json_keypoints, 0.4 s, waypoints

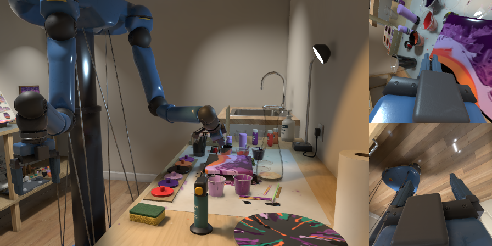R 363 -499 132, 0 0 -100, 1 -100 0, 94. L 512 294 128, -10 75 -65, 50 -53 -69, 9. Base. Camera 1161 -898 426, -58 80 -15, 81 59 -1
{"right": {"points": [362.7, -499.2, 251.7, 362.7, -442.1, 131.8, 363.3, -556.1, 131.6]}, "left": {"points": [523.3, 204.0, 205.8, 518.8, 286.9, 118.0, 504.3, 302.0, 137.7]}, "base": [0.0, 0.0, 0.000]}

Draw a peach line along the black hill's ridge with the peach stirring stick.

{"right": {"points": [362.7, -498.8, 251.8, 362.7, -441.7, 131.9, 363.3, -555.7, 131.7]}, "left": {"points": [521.8, 201.2, 206.6, 518.4, 285.7, 120.9, 508.4, 296.6, 134.4]}}
